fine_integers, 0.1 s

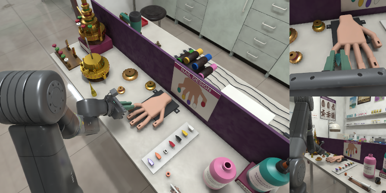R 559 196 71, 76 -26 -60, -32 -95 1, 12. Base. Camera 216 -161 792, 47 37 -80, 59 -81 -3
55943,19552,7086,26482,-4222,13224,1248,0,0,0

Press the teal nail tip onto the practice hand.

56203,20456,6871,26871,-3507,13488,0,0,1,0
